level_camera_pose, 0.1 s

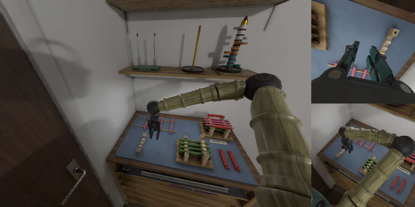R -6 558 514, 1 100 0, -98 1 22, 32. Base. Camera 694, 0 51 86, 100 0 0
R498639379501600500402501522032 B500500500

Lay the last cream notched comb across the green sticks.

R486643381500600500403500523032
